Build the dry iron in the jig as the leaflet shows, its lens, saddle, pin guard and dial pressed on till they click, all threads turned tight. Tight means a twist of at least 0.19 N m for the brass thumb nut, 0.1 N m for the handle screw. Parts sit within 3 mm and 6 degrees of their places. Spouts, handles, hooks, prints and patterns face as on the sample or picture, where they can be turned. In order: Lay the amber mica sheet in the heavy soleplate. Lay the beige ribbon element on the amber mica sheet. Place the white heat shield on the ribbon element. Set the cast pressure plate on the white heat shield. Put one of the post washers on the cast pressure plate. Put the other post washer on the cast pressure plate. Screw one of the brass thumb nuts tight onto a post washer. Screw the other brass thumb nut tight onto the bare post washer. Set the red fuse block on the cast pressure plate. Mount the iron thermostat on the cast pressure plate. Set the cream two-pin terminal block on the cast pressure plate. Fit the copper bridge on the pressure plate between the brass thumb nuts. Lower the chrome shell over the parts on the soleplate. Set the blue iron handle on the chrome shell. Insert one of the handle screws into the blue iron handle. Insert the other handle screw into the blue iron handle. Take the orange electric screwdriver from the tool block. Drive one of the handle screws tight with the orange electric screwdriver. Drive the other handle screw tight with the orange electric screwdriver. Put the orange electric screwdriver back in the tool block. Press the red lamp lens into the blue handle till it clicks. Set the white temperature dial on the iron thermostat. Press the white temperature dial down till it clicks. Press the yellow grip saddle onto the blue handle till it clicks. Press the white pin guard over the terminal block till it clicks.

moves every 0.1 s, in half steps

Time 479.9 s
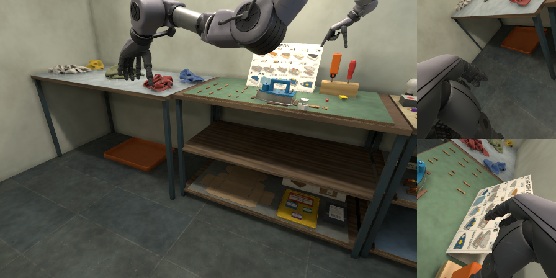C526 R670521590500600501414500551071t515488623i526605625m505543574r489540566l473538560e719452506 L443541450500600500564500423096t515512623i526395624m505394625r484394622l460398603e526501383

B542549474
B545552472
B546553471
B546554471
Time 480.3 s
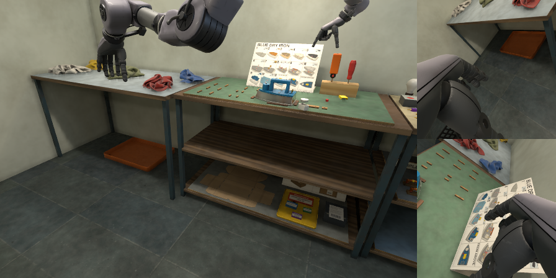C526 R656521586500600501419500558071t515488623i526605625m505543574r489540566l473538560e698452498 L418541465500600500558500418096t515512623i526395624m505394625r484394622l460398603e497501392

B545553471
B543551472
B540547474
B538544476
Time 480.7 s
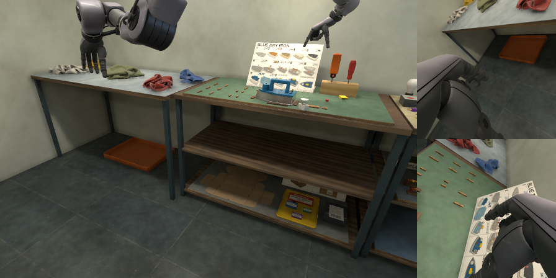C526 R643521583500600501424500565071t515488623i526605625m505543574r489540566l473538560e677452492 L396541481500600500551500414096t515512623i526395624m505394625r484394622l460398603e468501402

B534539479
B528534482
B522527486
B516520489
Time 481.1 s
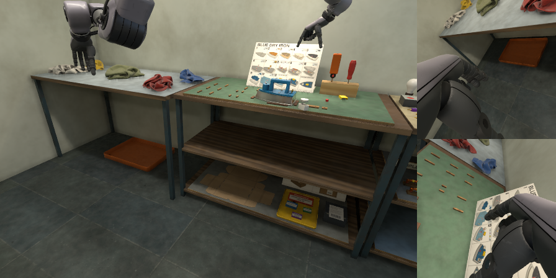C526 R635521582500600501427500568071t515488623i526605625m505543574r489540566l473538560e663452489 L383541492500600500547500412096t515512623i526395624m505394625r484394622l460398603e449501411

B510512493
B504504498
hold
hold
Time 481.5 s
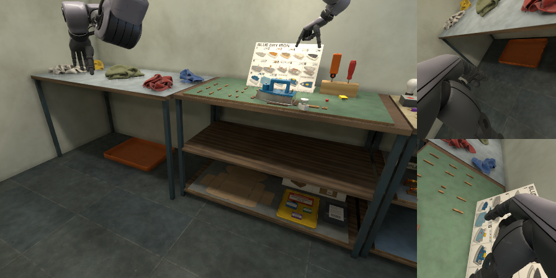C526 R633521582500600501428500569071t515488623i526605625m505543574r489540566l473538560e660452489 L381541494500600500546500411096t515512623i526395624m505394625r484394622l460398603e445501413

hold
hold
hold
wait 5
R506514493496510501500t500506501i500496501
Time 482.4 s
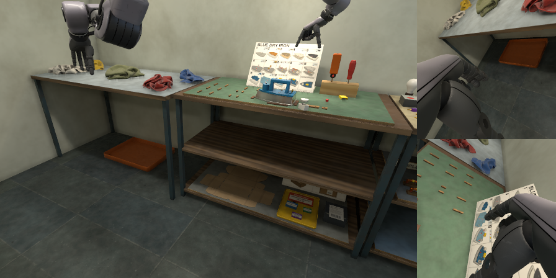C526 R633521582500600501428500569071t515488623i526605625m505543574r489540566l473538560e660452489 L381541494500600500546500411096t515512623i526395624m505394625r484394622l460398603e445501413

R513528485489522501500t500509501i499493501
R519544478483536501500t500512501i499490501
R522554473477548500500t500511500i499490500
R525558472477558500500t500511495i499490497
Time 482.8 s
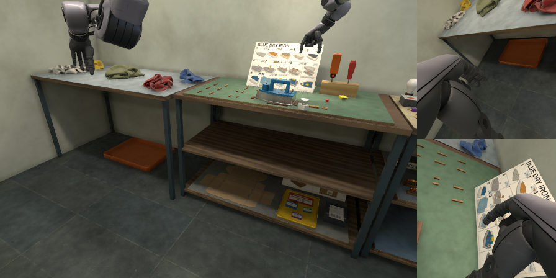C526 R636530577498599489446508584053t515500624i525594626m505543574r489540566l473538560e660455486 L381541494500600500546500411096t515512623i526395624m505394625r484394622l460398603e445501413

R525558470477564500500t500511490i499490492
R525556472479566500500t500511486i499490488
R525556472483568501500t500510488i499490487
R525554472487568500500t500510493i499490491
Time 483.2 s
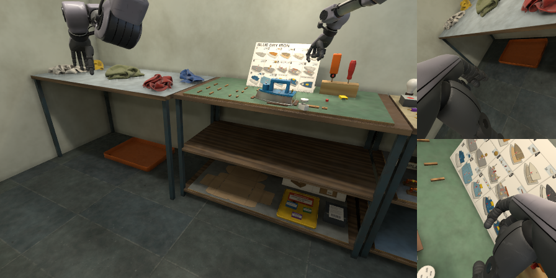C526 R641542571489597477490522597031t515515611i524579614m505543574r489540566l473538560e660463481 L381541494500600500546500411096t515512623i526395624m505394625r484394622l460398603e445501413

R523552471490570499500t500510498i499490496
R523552471492572498500i499490499
R524552469497572497500t500504500i499495500
R524552467501572496500i500496500
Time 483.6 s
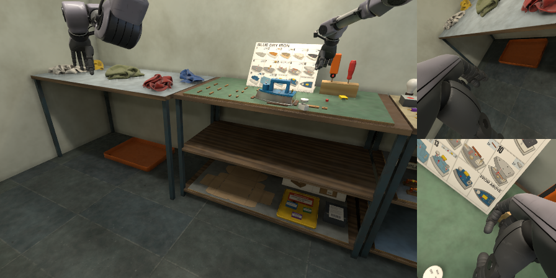C526 R646553565478596480539527588016t515524609i523568610m505543574r489540566l473538560e658472475 L381541494500600500546500411096t515512623i526395624m505394625r484394622l460398603e445501413

R522552467505570497500i500498500
R522556467509570496500t500501500
R523556465512570495500t500502500
R523560463516568494500t500505498i499494498m500500499r500500499l500500499
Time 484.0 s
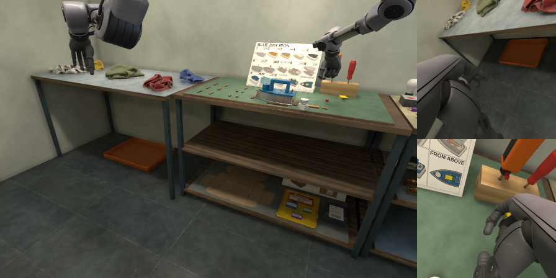C526 R651564558475597498578522559014t516526609i523566610m505543574r489540566l473538560e653482467 L381541494500600500546500411096t515512623i526395624m505394625r484394622l460398603e445501413

R523558463520562495500t500500499i500499500m500501500r500500501
R521558463522554496500t500502499i500498499m500501500r500500499
R520552466522544496500t500499501i500503501m500500501r500500501
R517548470520536497500l500500501
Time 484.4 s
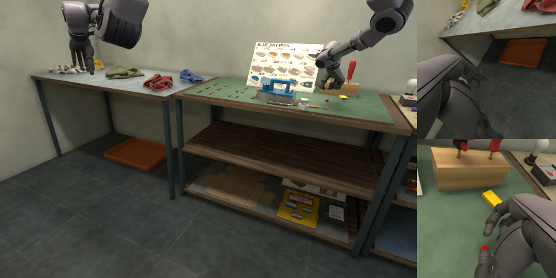C526 R656576551481596521596513526011t516528608i522563609m505544574r489540566l473538559e645493459 L381541494500600500546500411096t515512623i526395624m505394625r484394622l460398603e445501413

R514540475515528498500
R511526484509518498500
R507516492504510499500
R505508497502504499500
